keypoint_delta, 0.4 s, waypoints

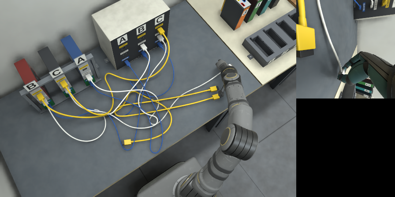R 349 1098 603, 54 77 35, -55 0 84, 8, tips 13 25 104, 14 52 106, 6 38 52. Base. Camera 1127, 0 92 38, 100 0 0

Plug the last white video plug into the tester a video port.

R442430491468500547467500526t502514496i501486495m500500500 B500500500
